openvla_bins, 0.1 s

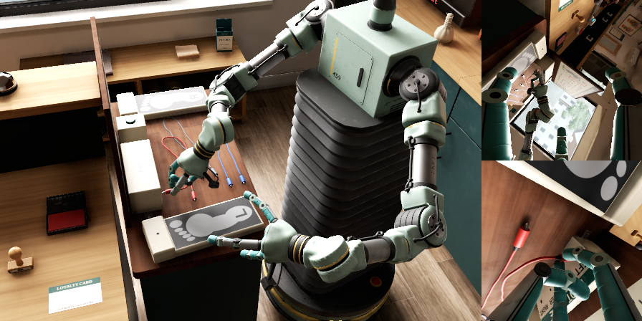R -194 84 1479, -56 70 45, -78 -27 -57, 17, tips 0 28 100, 12 3 143, -10 1 142. L -9 156 1137, -81 -17 56, -58 15 -80, 142, tips 0 82 147, 71 -41 147, -71 -41 147. Base. Camera 1122, 3 -73 -68

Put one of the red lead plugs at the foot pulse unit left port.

126 128 127 128 128 128 5 128 128 128 128 128 128 128 128 128 128 128 128 128 128 128 255 128 128 128 128 128 128 128 128 128 128 128 128
